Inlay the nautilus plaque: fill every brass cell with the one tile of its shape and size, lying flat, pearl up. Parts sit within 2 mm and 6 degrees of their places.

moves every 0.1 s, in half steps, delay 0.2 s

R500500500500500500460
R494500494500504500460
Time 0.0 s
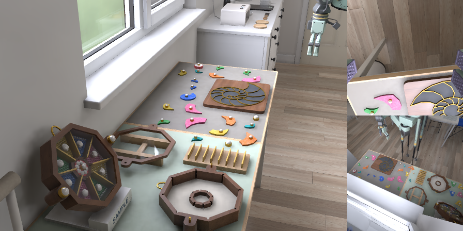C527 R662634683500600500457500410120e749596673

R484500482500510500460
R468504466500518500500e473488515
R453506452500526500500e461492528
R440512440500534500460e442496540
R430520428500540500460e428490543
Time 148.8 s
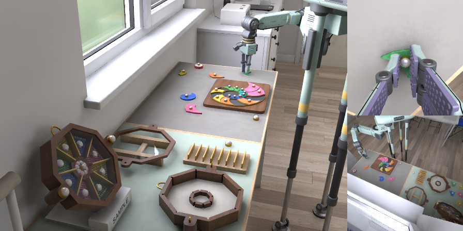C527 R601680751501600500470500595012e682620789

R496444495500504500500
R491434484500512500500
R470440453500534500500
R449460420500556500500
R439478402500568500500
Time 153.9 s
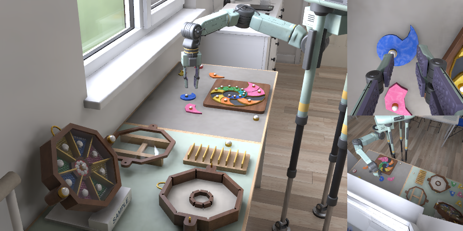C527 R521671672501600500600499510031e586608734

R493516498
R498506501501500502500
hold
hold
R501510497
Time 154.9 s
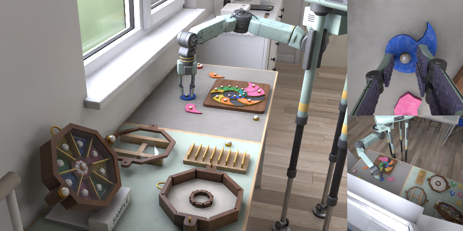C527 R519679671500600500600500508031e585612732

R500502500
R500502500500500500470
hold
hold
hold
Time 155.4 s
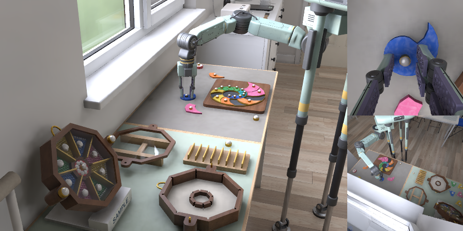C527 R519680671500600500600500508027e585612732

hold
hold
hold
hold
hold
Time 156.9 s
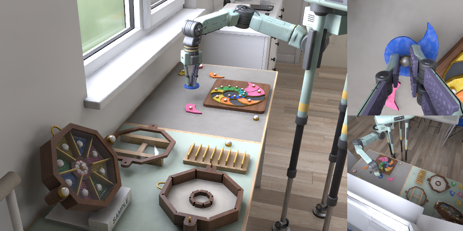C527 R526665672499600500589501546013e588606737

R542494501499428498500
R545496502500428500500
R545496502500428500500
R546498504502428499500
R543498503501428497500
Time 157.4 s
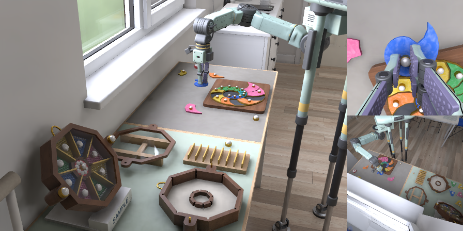C527 R538663672499600500540501592013e592607745

R545498502499428498500
R545500502499428498500
R545502502500428500500e509518520
R543502503500428500500
R543502503500428500500
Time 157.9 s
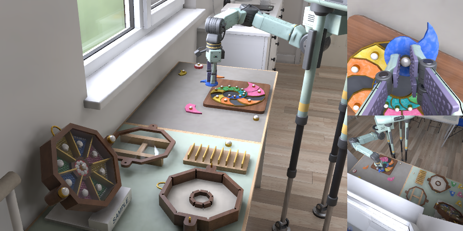C527 R550663673500600500475500597013e595609751

R545504502499426498500
R545506502501428497500
R545508502502428499500
R545510502500428500500
R543514503499430498500
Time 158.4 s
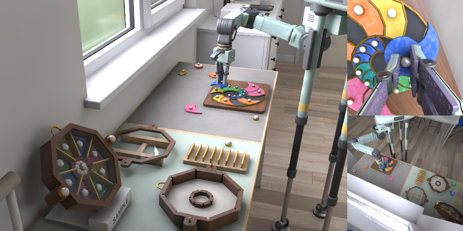C527 R562665673500600500419499559013e598613755

R537516503499440498500
R530516503500450500500e502526508
R521516501500464500500e502522506
R515518499500478500500
R506512500499490498500
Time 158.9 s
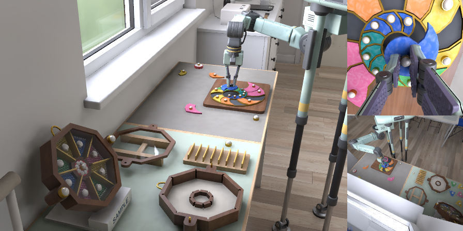C527 R571669674500600500401500512013e600619759

hold
hold
hold
R500506500
R500514500
R500518500
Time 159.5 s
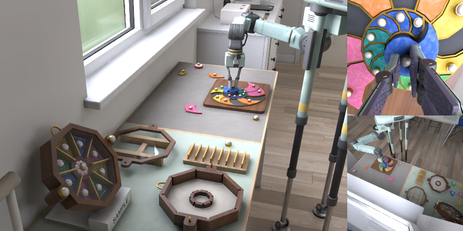C527 R572670674500600500400501507013e600620759

R500516500501500502500
R500514500
R500512500
R500510500
R500508500
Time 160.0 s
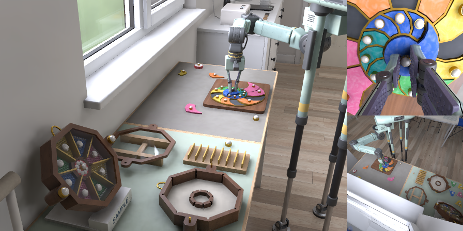C527 R572675674500600500400500507013e600622759

hold
hold
hold
R500502500500500500510
R500502500500500500507
hold
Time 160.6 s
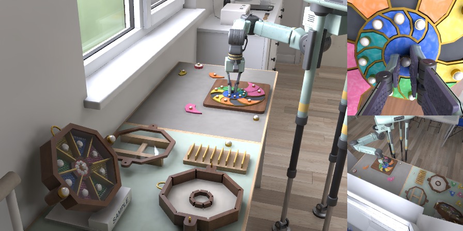C527 R572676674500600500400500507013e600622759

hold
hold
hold
R500484500
R499468503500500500510
R487460519500502500500
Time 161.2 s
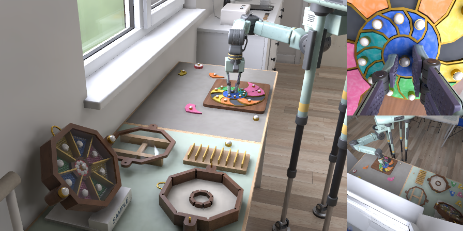C527 R572676674500600500400500507020e600622759

R472460543500504500500
R454466572500506500500
R445480589500506500500
R439490598500508500500e537510536
R437496598502508499500e535494531
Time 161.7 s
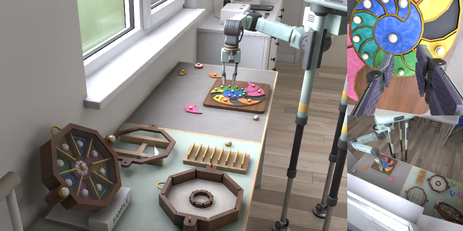C527 R565666685500600500401500511030e607618766

R436500599502508499500e536474526
R436500599500508500500e530478520
R436500601501508502500
R439500598501508502500
R437502598503508501500
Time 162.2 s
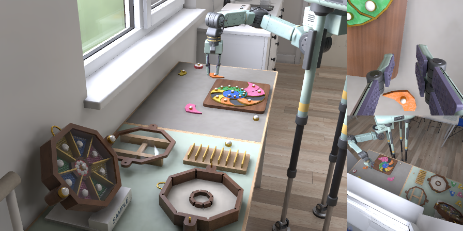C527 R548665711501600499402501518030e615616772

R437504598503508501500
R437512598501508502500
R441518595501508502500
R448528580502506499500
R459534560503504501500
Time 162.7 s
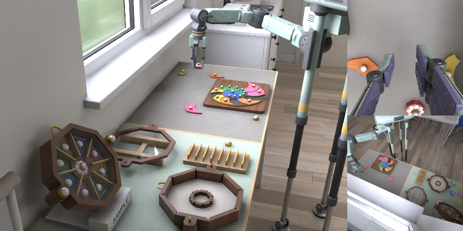C527 R530667741500600499403501526030e614617772

R474534536
R487528517501502502500
R495516504
hold
hold
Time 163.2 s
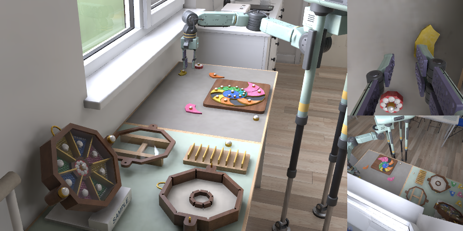C527 R524674750500600499404500528030e612621771

hold
R500500500500500500540
R500500500500500500540
R500500500500500500540
R500500500500500500540
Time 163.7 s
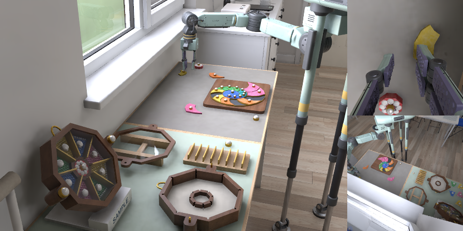C527 R524675750500600500404500528036e612621771

R500500500500500500533
hold
hold
hold
hold
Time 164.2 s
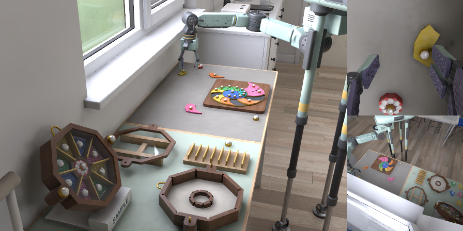C527 R524675750500600500404500528077e612621771

hold
R499506498
R497514499
R497520497
R499520498
R500516500
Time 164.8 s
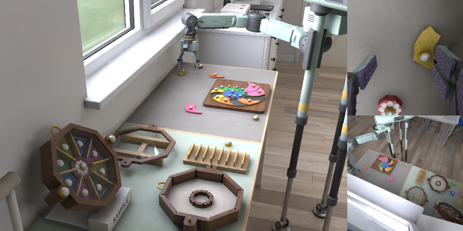C527 R524677750500600500404500528077e612622771

R501510502
R500506500
hold
hold
R500500500500500500460
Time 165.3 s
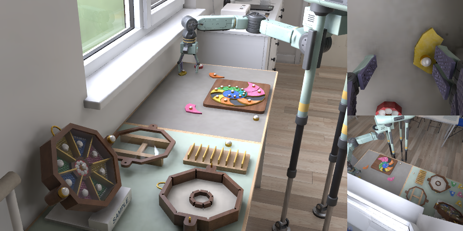C527 R524680750500600500404500528077e612623771

R500500500500500500460
R500500500500500500460
R500500500500500500460
R500500500500500500460
R500500500500500500460
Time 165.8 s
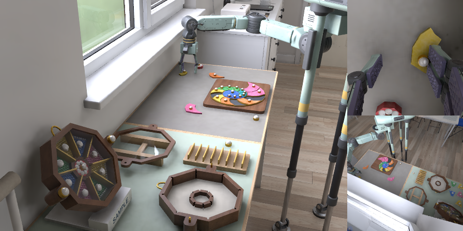C527 R524680750500600500404500528053e612623771

R500500500500500500460
R500500500500500500465
hold
hold
hold
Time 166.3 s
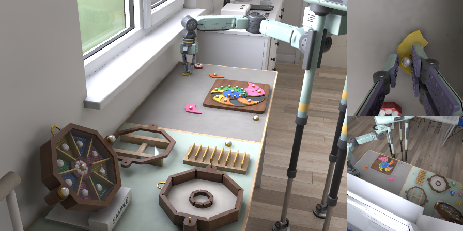C527 R524680750500600500404500528013e612623771

hold
hold
hold
hold
hold
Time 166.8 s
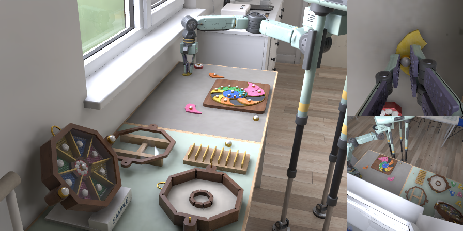C527 R524680750500600500404500528012e612623771

R500484500
R500466500500498500500
R503444495500494500500
R506436485500486500500
R513446462500464500500
R519462437500442500500
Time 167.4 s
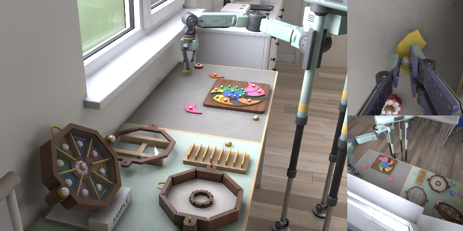C527 R524671749500600500403500525012e612618770

R524480427502430499500
R524486427500428500500e494502496
R524492427499430498500e492508494
R525496429499430498500
R526498424499428498500
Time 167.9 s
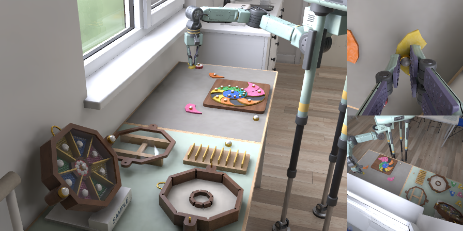C527 R530663730500600500407500464012e611617769

R524500427499430498500
R524500425499428498500
R524500427498428501500
R526500426498428501500
R525500429500430500500
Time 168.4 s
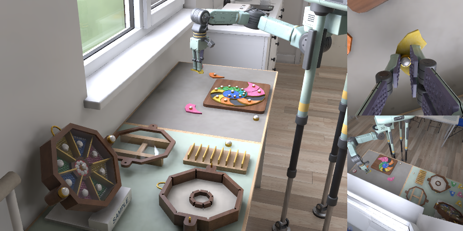C527 R536663712500600501443501418012e607617766

R524500427499430498500
R524500425499428498500e477494474
R524502425500428500500e477476470
R525506429500430500500
R526510426498428501500
